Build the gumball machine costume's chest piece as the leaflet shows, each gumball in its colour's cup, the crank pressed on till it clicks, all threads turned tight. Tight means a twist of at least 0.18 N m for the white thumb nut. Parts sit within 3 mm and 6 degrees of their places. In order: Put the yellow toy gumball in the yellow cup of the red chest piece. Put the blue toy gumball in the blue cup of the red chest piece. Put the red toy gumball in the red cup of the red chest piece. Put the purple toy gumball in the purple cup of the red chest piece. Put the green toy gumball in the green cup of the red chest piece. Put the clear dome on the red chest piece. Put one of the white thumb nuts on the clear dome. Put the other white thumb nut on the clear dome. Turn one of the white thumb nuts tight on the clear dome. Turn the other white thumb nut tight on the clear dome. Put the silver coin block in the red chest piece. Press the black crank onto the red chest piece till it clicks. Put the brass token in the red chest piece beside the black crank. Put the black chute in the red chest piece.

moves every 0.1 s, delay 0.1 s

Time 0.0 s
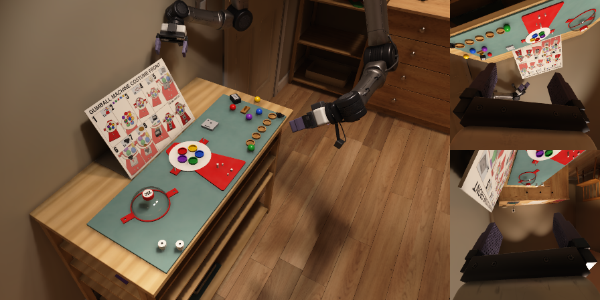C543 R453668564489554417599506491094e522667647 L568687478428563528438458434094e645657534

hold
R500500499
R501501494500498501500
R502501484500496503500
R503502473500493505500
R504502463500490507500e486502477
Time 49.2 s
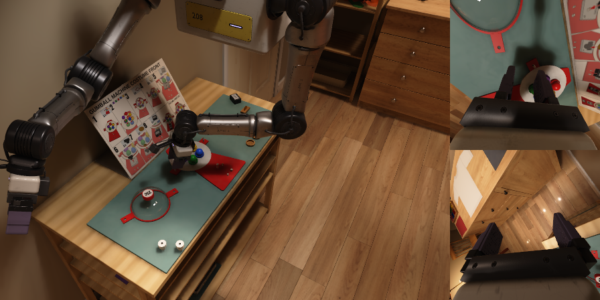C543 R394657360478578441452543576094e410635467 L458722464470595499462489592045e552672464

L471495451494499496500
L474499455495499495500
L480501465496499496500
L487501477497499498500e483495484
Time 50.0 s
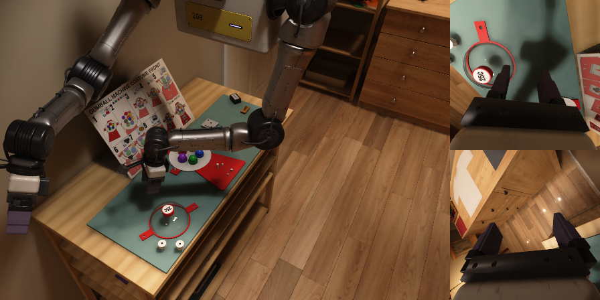C543 R394657360478578441452543576094e410635467 L444721440476597490460500592052e536669452

hold
L505498496500498500500
L511497491500496500500
L521496483500492500500
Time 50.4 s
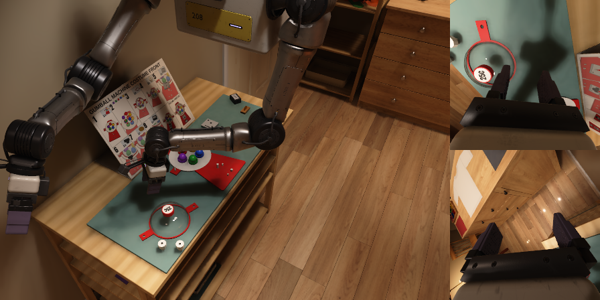C543 R394657360478578441452543576094e410635467 L446720438476597489458500591052e538669452

L528496477500489500500
L531499474500488500500
L530503475500489499500
L523505481500491499500
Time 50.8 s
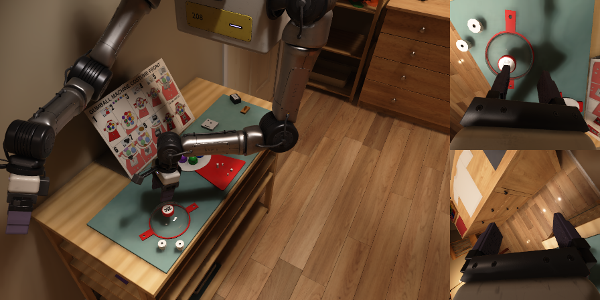C543 R394657360478578441452544576094e410635467 L458719428479597486444500583052e548671451

L515505487500494500500
L507503494
L503501498499499500500
hold
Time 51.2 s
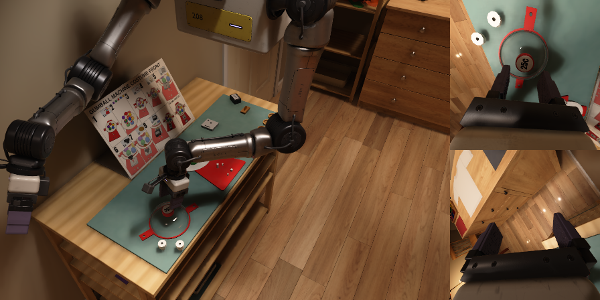C543 R394657360478578441452544576094e410635467 L462721424480597484439500579052e551671451

hold
hold
L499503499
L498508498501500500500
L496514497
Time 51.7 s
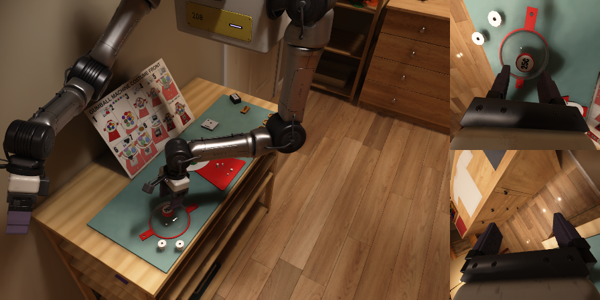C543 R394657360478578441452543576094e410635467 L462722424480597484439500579052e550671451

L495518496
L496518497
L497516497500500500480
L498511498
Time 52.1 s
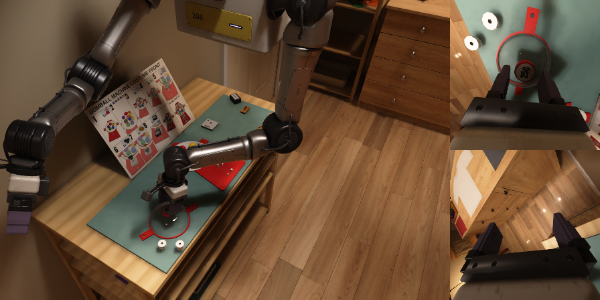C543 R394657360478578441452543576094e410635467 L460729423480597485439500579052e547671450

L498506499
hold
L500501500
hold
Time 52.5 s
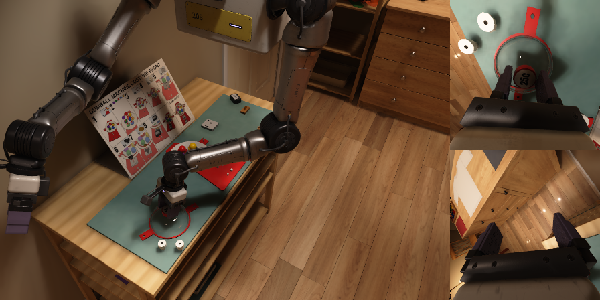C543 R394657360478578441452543576094e410635467 L460731423480597484439500579038e547671450

hold
hold
L500500500500500500494
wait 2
L501496503500503500500
L501490507499507500500
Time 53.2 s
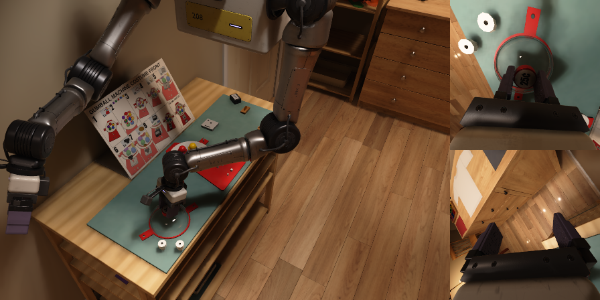C543 R394657360478578441452543576094e410635467 L460731423480597485440500580037e547671450

L502485515498515500500
L502482522497523499500
L503482529496530499500e516499488
L502484533496534500500e515498485
